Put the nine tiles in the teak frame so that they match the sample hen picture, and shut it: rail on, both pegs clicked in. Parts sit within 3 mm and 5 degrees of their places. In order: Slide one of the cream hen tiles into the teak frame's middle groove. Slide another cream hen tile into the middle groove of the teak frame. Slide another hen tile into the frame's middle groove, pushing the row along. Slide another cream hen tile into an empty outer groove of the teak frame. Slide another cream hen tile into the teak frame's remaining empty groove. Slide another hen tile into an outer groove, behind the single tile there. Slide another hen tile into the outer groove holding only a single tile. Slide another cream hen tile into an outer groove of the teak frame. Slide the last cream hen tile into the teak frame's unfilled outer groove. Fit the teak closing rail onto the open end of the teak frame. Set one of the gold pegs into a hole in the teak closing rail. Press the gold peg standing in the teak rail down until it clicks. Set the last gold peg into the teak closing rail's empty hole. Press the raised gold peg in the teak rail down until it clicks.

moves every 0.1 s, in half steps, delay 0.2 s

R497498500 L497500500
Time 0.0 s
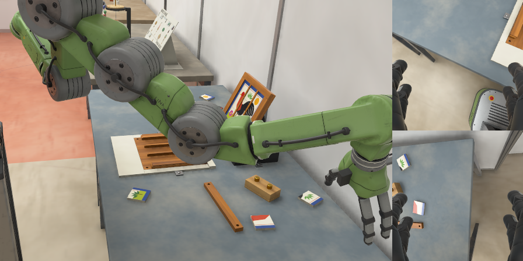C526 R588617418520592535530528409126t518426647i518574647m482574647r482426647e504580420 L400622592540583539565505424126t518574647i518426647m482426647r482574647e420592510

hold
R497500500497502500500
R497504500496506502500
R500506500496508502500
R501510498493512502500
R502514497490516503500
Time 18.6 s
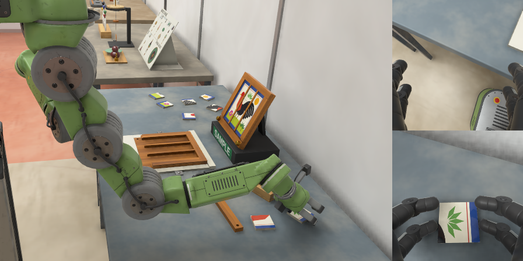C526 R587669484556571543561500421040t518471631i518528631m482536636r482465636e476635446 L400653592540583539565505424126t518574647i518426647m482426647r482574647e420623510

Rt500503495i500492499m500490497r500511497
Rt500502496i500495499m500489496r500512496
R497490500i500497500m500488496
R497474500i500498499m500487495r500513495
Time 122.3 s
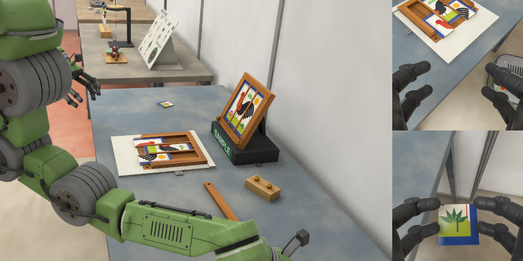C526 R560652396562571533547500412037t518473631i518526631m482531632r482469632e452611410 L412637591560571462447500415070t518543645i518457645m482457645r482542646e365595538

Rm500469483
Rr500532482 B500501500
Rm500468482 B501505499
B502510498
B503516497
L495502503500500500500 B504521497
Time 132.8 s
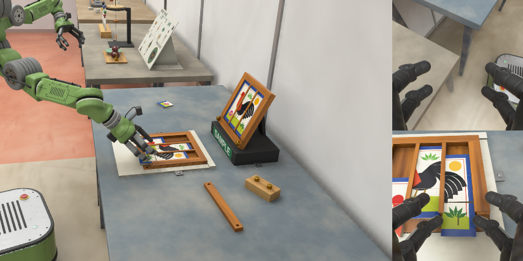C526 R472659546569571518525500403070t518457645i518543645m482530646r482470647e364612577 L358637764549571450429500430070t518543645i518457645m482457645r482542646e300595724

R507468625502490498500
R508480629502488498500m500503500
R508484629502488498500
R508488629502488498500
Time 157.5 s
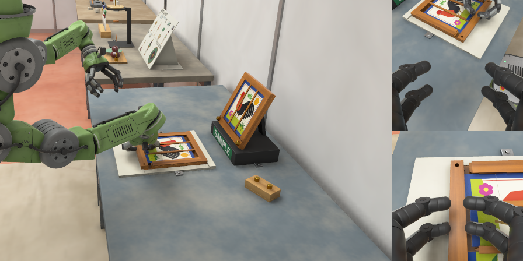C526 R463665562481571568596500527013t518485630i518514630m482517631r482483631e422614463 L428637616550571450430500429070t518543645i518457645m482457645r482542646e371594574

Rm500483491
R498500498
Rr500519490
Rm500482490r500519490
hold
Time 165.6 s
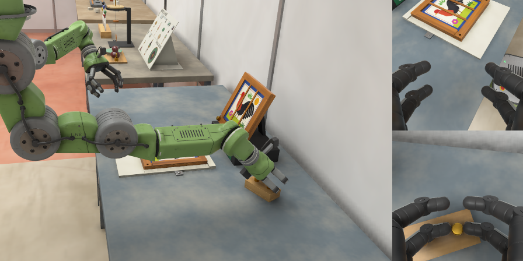C526 R571662507564571530542500409014t518484630i518514631m482514631r482483630e458606464 L428637616550571450430500429070t518543645i518457645m482457645r482542646e371594574

Rt500504500i500495500r500499500
Rt500504500i500495500
Rt500504500
Rt500504500
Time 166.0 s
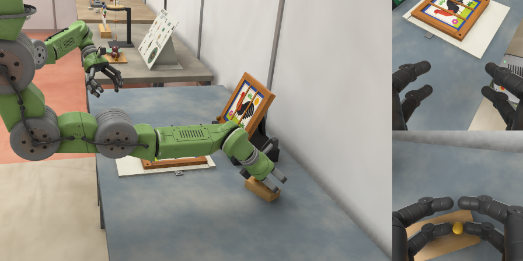C526 R570662507564571530542500409002t518489631i518507631m482514631r482485631e457606464 L428637616550571450430500429070t518543645i518457645m482457645r482542646e371594574

Rt500504500
Rt500500499i500498499m500498499r500501500
R498494498t500501498i500496497m500496498r500503498
R498482498
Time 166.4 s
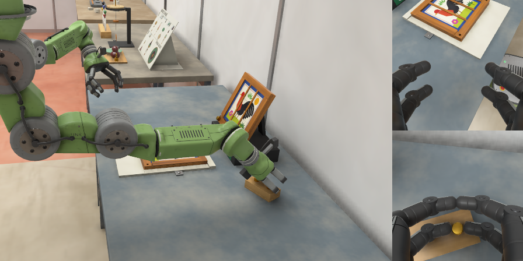C526 R570662507564571530542500409000t518493631i518506632m482514631r482485631e458606464 L428637616550571450430500429070t518543645i518457645m482457645r482542646e371594574

R500468500i500496498r500503499
R500462500r500503499
R492458501500498500500
R476448504500494500500m500497499
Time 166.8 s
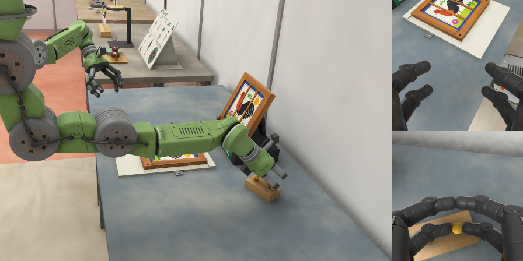C526 R570658507564571530542500409000t518492630i518505630m482513630r482485630e457605464 L428637616550571450430500429070t518543645i518457645m482457645r482542646e371594574

R447444512500484500500
R412448522500472500500
R387460528500462500500
R377472531500458502500t500501499
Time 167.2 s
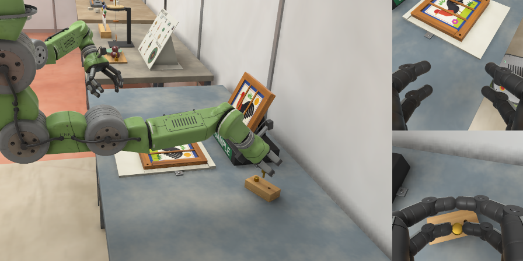C526 R562648509562571535550500413000t518492630i518504631m482513631r482485630e452603463 L428637616550571450430500429070t518543645i518457645m482457645r482542646e371594574

R378484533500456502500i500497498
R378490535500454502500
R377496539500450502500
R379500545500446502500
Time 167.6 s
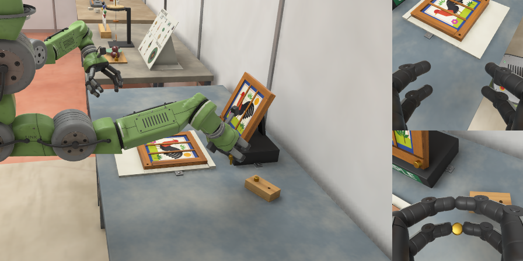C526 R536642517549571551573499432000t518491630i518504630m482513631r482485630e435605458 L428637616550571450430500429070t518543645i518457645m482457645r482542646e371594574

R382506551500440502500
R387514558500436502500
R389522556502434502500
R386530548503434504500
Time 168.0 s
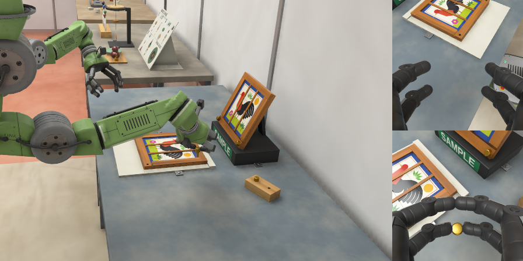C526 R510643527525571566594499466000t518491630i518504630m482513631r482485630e425606455 L428637616550571450430500429070t518543645i518457645m482457645r482542646e371594574

R383536530500440502500
R386542508500446502500t500501499
R401540491500456502500
R429532485502466502500
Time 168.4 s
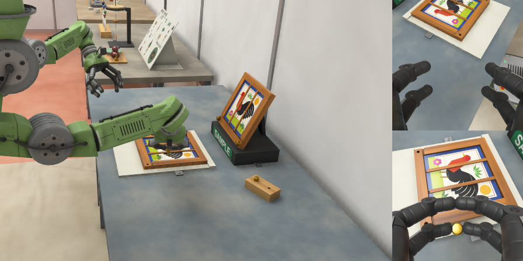C526 R485650536494571570600499509000t518491630i518504630m482513631r482485630e422607456 L428637616550571450430500429070t518543645i518457645m482457645r482542646e371594574

R460522488502480502500
R485512492500490502500
R495504497i500498499
hold
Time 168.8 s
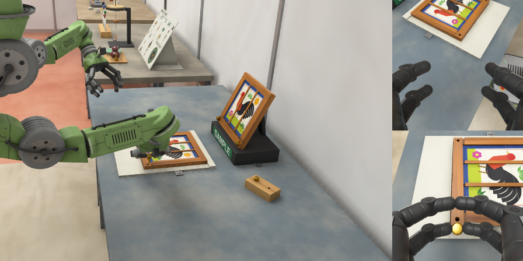C526 R472656534480571568596499529000t518491630i518504630m482513631r482485630e418609454 L428637616550571450430500429070t518543645i518457645m482457645r482542646e371594574

hold
R496502513
R492506528
R493512523
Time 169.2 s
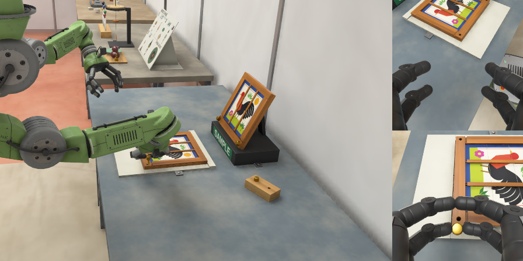C526 R472656534479571567595500530000t518491630i518504630m482513631r482485630e418609454 L428637616550571450430500429070t518543645i518457645m482457645r482542646e371594574

R498514510
R498512500
R498508498
R498508498
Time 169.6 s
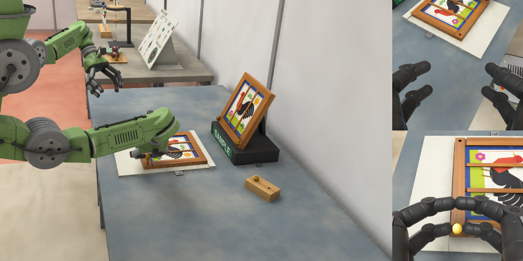C526 R471659539479571567595500530000t518491630i518504630m482513631r482485630e419610455 L428637616550571450430500429070t518543645i518457645m482457645r482542646e371594574

R500508498
hold
hold
hold
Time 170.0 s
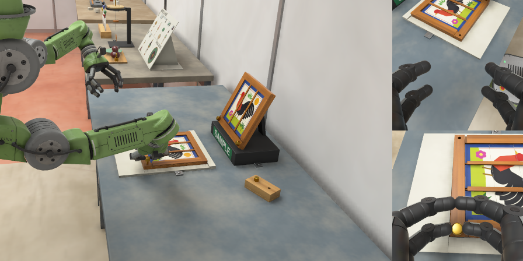C526 R471661539479571567595500530000t518491630i518504630m482513630r482485630e419611455 L428637616550571450430500429070t518543645i518457645m482457645r482542646e371594574

R498504498
R497508496
R497506494e498514498 Le500498500
R497502494e498516498 Le500496500
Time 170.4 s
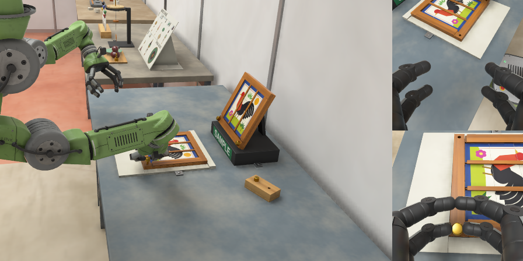C526 R471661539479571567595500530000t518491630i518504630m482513630r482485630e419611455 L428637616550571450430500429070t518543645i518457645m482457645r482542646e371594574

R497500496
R500500500
R500500500
hold
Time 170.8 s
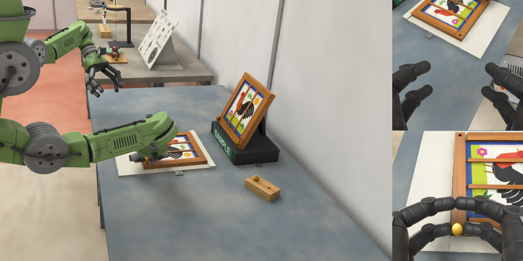C526 R471662538479571567595500530000t518491630i518504630m482513630r482485630e419613455 L428637616550571450430500428070t518543645i518457645m482457645r482542646e371593574

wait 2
Rt500499500i500501499m500498499r500502499
Rt500493500i500509500m500504499r500497500
Rt500486500i500518500m500509500r500492500
Rt500486501i500518501m500510501r500491501
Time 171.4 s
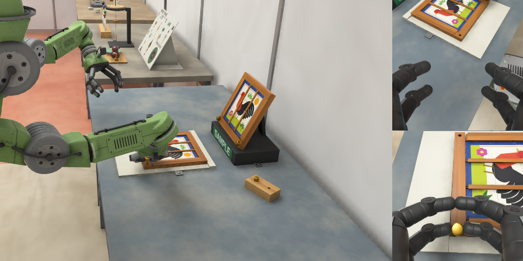C526 R471662539479571567595500530000t518491630i518504630m482513630r482485630e419613455 L428637616550571450430500429070t518543645i518457645m482457645r482542646e371593574

hold
Rm500504500
Rt500500499
Rt500501500
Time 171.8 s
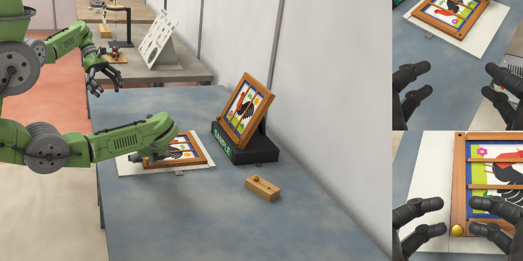C526 R471662539479571567595500530030t518476631i518522631m482522631r482477631e419613455 L428637616550571450430500429070t518543645i518457645m482457645r482542646e371593574

Rt500501500
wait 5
R499498496
hold
hold
R500496498e502488502
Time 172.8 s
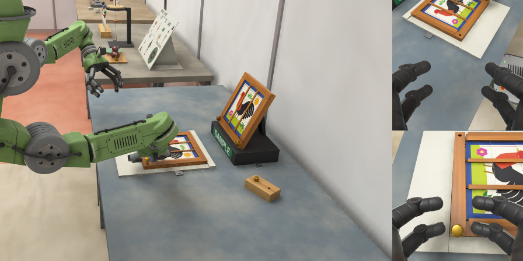C526 R471662538479571567595500530032t518476631i518524631m482524631r482476631e419613455 L428637616550571450430500429070t518543645i518457645m482457645r482542646e371593574

R500482498e502492502 Le500494502
R502470498
R512470502
R523476507
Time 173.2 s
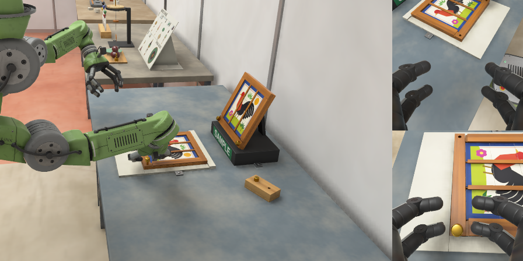C526 R471660538479571567595500530032t518476631i518524631m482524631r482476631e419612455 L428637616550571450430500429070t518543645i518457645m482457645r482542646e371592574

R525494506
R519510503
R510514500
R502512498
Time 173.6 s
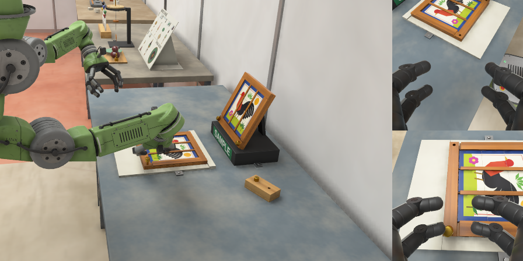C526 R475656540479571567595500530032t518476631i518524631m482524631r482476631e422611457 L428637616550571450430500429070t518543645i518457645m482457645r482542646e371592574

R497512496
R497514496
R497514496
R497516496
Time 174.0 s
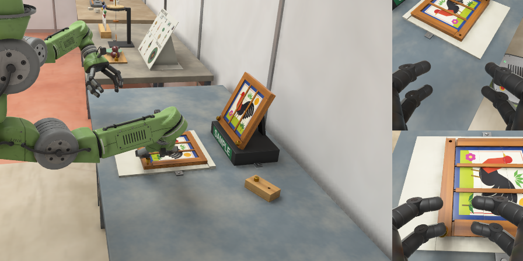C526 R476659540479571567595500530032t518476631i518524631m482524631r482477630e424611458 L428637616550571450430500429070t518543645i518457645m482457645r482542646e371592574

R497522494r500497502
R497524492r500497503
R497518494r500496504
R495522495r500496504
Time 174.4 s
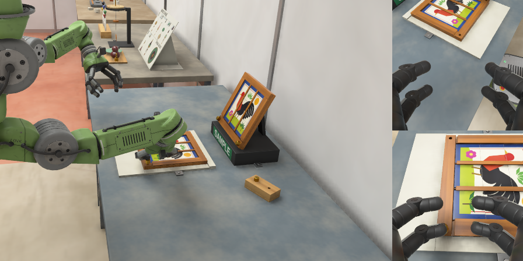C526 R476661540479571567595500530032t518476631i518524631m482524631r482478628e424612458 L428637616550571450430500429070t518543645i518457645m482457645r482542646e371592574

R495524495r500496505
R495524495r500495505
R495524495r500495506
Rr500494506
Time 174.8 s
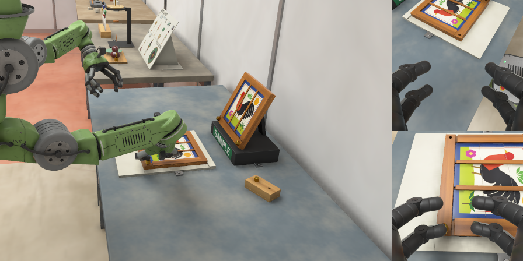C526 R476661540479571567595500530032t518476631i518524631m482524631r482478628e424612458 L427637616551571450430500429070t518543645i518457645m482457645r482542646e371592574

Rr500494507
Rr500493507
Rr500493507
Rr500492507
R495518497
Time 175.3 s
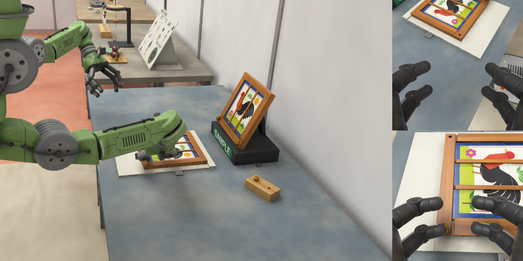C526 R476661540479571567595500530032t518476631i518524631m482524631r482478629e424612458 L428637616550571450430500429070t518543645i518457645m482457645r482542646e371593574

Rr500492506
R493520497
hold
Rr500491507
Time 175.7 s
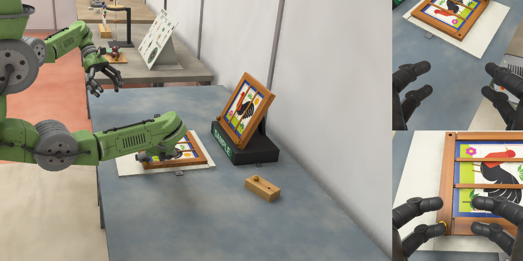C526 R476662540479571567595500530032t518476631i518524631m482524631r482477630e424613458 L428637616550571450430500429070t518543645i518457645m482457645r482542646e371592574

hold
hold
R496504499r500490507
R496492499
R486486498
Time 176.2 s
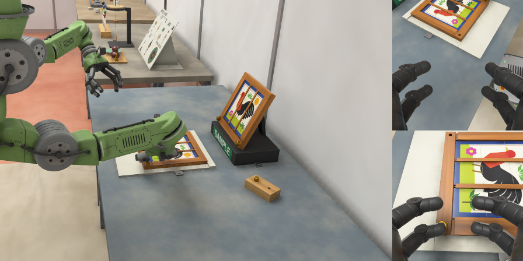C526 R476662540479571567595500530032t518476631i518524631m482524631r482477630e424612458 L428637616550571450430500429070t518543645i518457645m482457645r482542646e371592574

R472486492
R470496488502500500500r500501498
R476510490r500507495
R489520494r500507495
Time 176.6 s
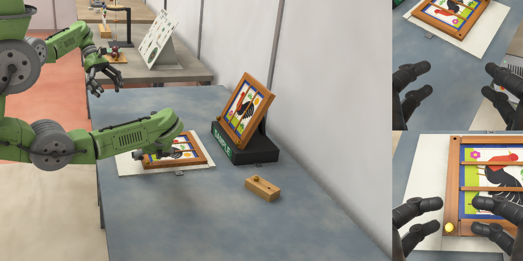C526 R474660539479571567595500530032t518476631i518524631m482524631r482468637e421612456 L428637616550571450430500429070t518543645i518457645m482457645r482542646e371592574

R497522496
R500514500r500502498
R500506498
hold
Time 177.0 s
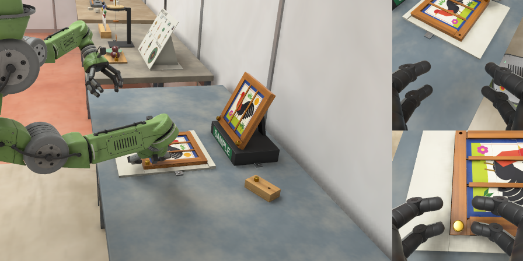C526 R471664538479571567595500530032t518476631i518524631m482524631r482475631e419613455 L428637616550571450430500429070t518543645i518457645m482457645r482542646e371592574

hold
Rt500502500i500497500m500497500r500503500
Rt500504500i500495500m500495500r500505500
Rt500504500i500495500m500495500
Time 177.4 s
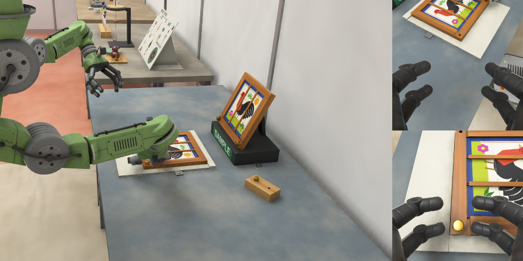C526 R471664538479571567595500530032t518476631i518524631m482524631r482476630e419613455 L428637616550571450430500429070t518543645i518457645m482457645r482542646e371592574

Rt500503500i500495500m500495500r500505500
Rt500503500i500495500m500495500r500505500
Ri500495500m500495500r500505500
Rt500503500i500495500m500495500r500505500
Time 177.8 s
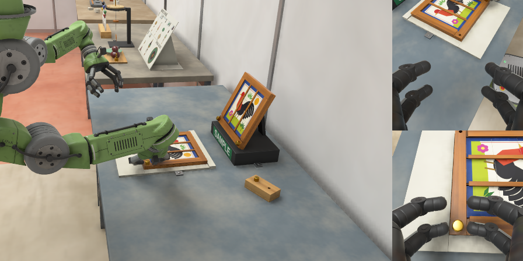C526 R471664538478571567595500530023t518480631i518519631m482519630r482481630e419613455 L428637616550571450430500429070t518543645i518457645m482457645r482542646e371592574

Rt500504500i500495500m500495500r500505500
Rt500504500i500495500m500499500r500505500
Rt500504500i500495500m500501500r500499500
Rt500504500i500495500r500499500
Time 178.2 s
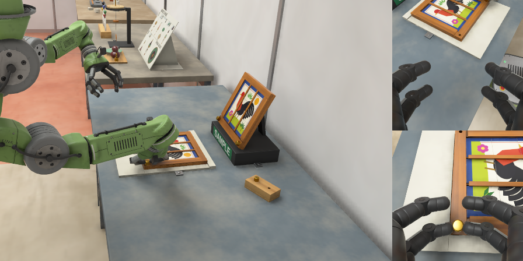C526 R471664538479571567595500530011t518485631i518512631m482514631r482486631e419613455 L428637616550571450430500429070t518543645i518457645m482457645r482542646e371592574

Rt500504500i500495500
Rt500504500i500495500
Rt500504500
Rt500504500
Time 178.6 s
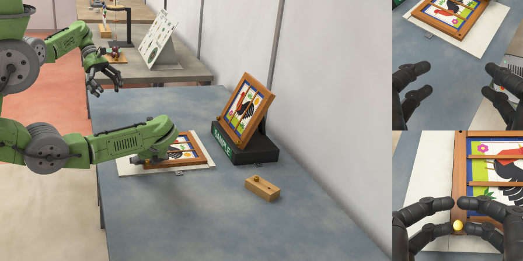C526 R471664538479571567595500530001t518490631i518507631m482515631r482486631e419613455 L428637616550571450430500429070t518543645i518457645m482457645r482542646e371592574

Rt500505499i500499499
R498498498t500501498i500496497m500497498r500504498
R498494498i500495497m500496498
R500488498t500501498i500494497m500495498r500505498
R500484498r500503499e502508500 Le500498502
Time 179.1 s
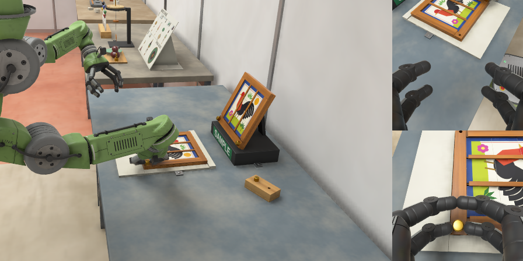C526 R471664538479571567595500530000t518493632i518506632m482515631r482486631e419613455 L428637616550571450430500429070t518543645i518457645m482457645r482542646e371592574

R500480498r500503499e500510500 Le500496502
R499474496
R501470492i500497498
R505478481
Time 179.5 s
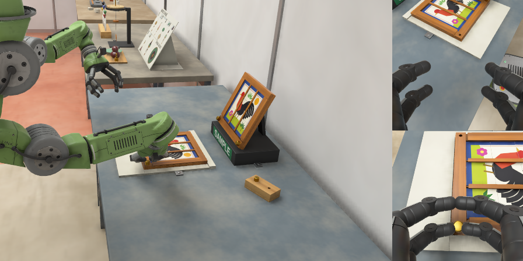C526 R471661538479571567595500530000t518492631i518504631m482511629r482489630e418614455 L428637616550571450430500428070t518543645i518457645m482457645r482542646e371592574

R508486472t500502499
R505494479i500497498
hold
R500500498
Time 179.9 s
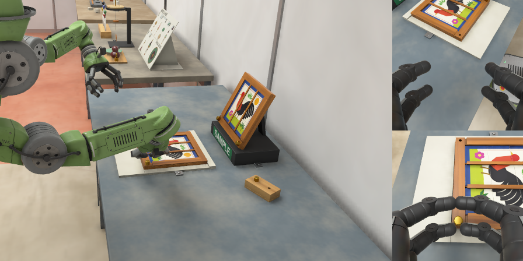C526 R472656535479571567595500530000t518492631i518504631m482510629r482490629e418613454 L428637616550571450430500429070t518543645i518457645m482457645r482542646e371592574

Rt500501499
R500496498i500498498
R510484498500502500500t500497499i500503499m500503501r500497500
R528470500500506500500t500489500i500513500m500509501r500491501
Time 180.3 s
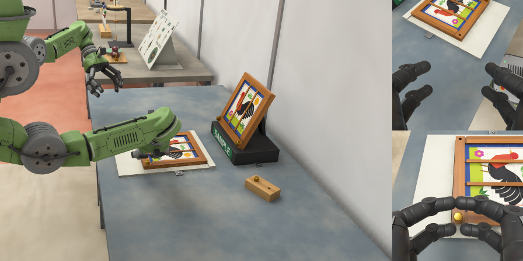C526 R472656534478571567595500530000t518492631i518504631m482510629r482490629e418612454 L428637616550571450430500429070t518543645i518457645m482457645r482542646e371592574

R558464495500516500500t500485500i500519500m500513501r500487501
R587468487500528500500t500488501i500517501m500511501r500489501
R604474476500538500500t500494500
R609480469500544500500i500504500
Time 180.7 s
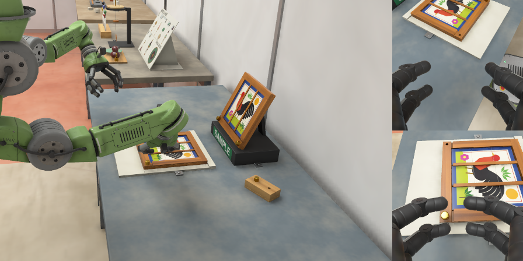C526 R481650534484571569598500522023t518479631i518518630m482520630r482481630e422611455 L428637616550571450430500429070t518543645i518457645m482457645r482542646e371592574

R611486469500546498500
R613490472500546498500
R613496474500546498500i500499500
R616498476500546498500
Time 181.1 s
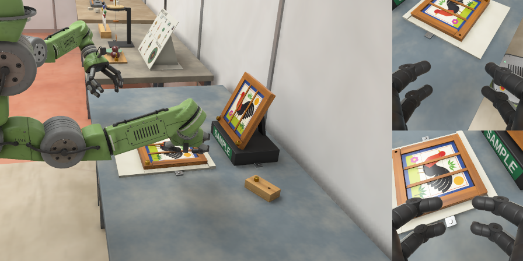C526 R506647528505571570600501491033t518475631i518525631m482524630r482476631e429609456 L428637616550571450430500428070t518543645i518457645m482457645r482542646e371592574

R616500476500548498500
R614504476499550496500
R612508477499554496500
R612512477500558498500
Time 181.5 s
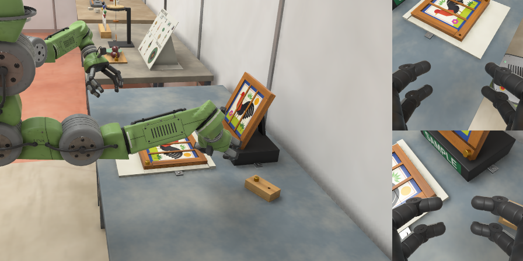C526 R531647523528571565591502459032t518475631i518524631m482524630r482476631e439608458 L428637616550571451430500428070t518543645i518457645m482457645r482542646e371592574

R604516478500560498500
R590522482499558496500
R561524487497550496500
R531522493497538496500
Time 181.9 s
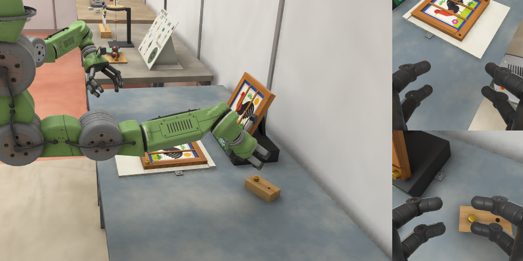C526 R555650518551571548567502426032t518476631i518524631m482524630r482476631e449606462 L428637616550571451430500428070t518543645i518457645m482457645r482542646e371592574

R510512496499522496500
R500506498500508498500
hold
hold
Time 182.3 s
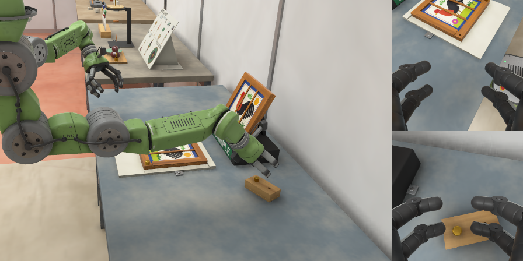C526 R562653517562571535549500413032t518475631i518524631m482524630r482476631e452606466 L428637616550571450430500429070t518543645i518457645m482457645r482542646e371592574

hold
hold
R496512499e500494502
R494526499
R496532499
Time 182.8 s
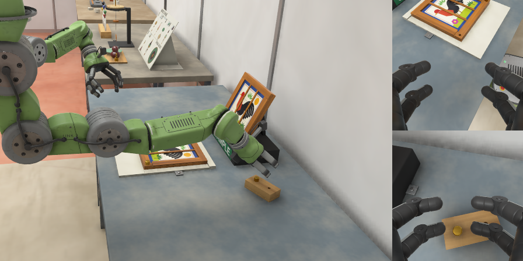C526 R562654517562571534549500413032t518475631i518524631m482524630r482476631e452606466 L428637616550571450430500429070t518543645i518457645m482457645r482542646e371592574

R498532498
R500524498
R498516498
R498506498
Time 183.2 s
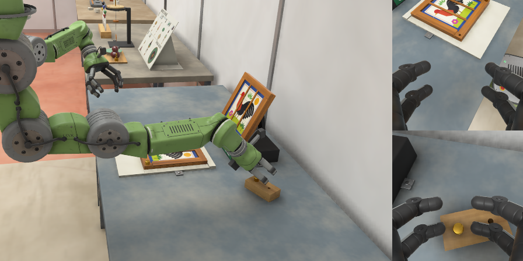C526 R562661517562571534549500413032t518475631i518524631m482524630r482476631e452607466 L428637616550571450430500429070t518543645i518457645m482457645r482542646e371591574

hold
hold
Rt500503500i500497500m500497500r500503500
Rt500505500i500495500m500495500r500505500
Rt500505500i500495500m500495500r500505500
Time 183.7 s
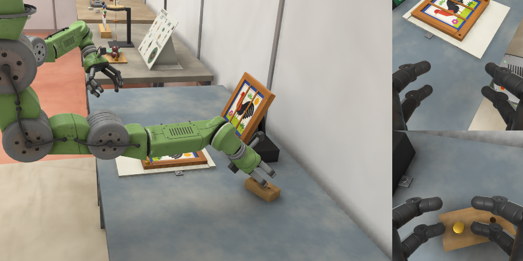C526 R562663517562571534549500413032t518475631i518524631m482524630r482476631e452608466 L428637616550571450430500429070t518543645i518457645m482457645r482542646e371591574

Ri500495500m500495500r500505500
Rt500502500i500495500m500495500r500505500
Rt500503500i500495500m500495500r500505500
Rt500503500i500495500m500495500r500505500
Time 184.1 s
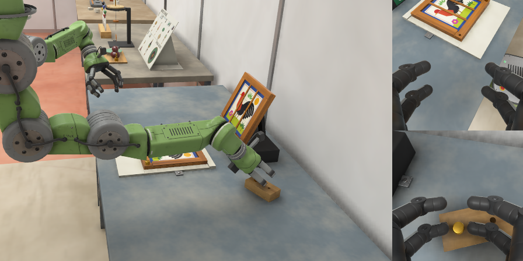C526 R562663517562571534549500413021t518481631i518518631m482519630r482481631e452608466 L428637616550571450430500429070t518543645i518457645m482457645r482542646e371591574

Rt500504500i500495500m500495500r500505500
Rt500504500i500495500m500501500r500501500
Rt500504500i500495500m500501499r500500499
Rt500504500i500495500
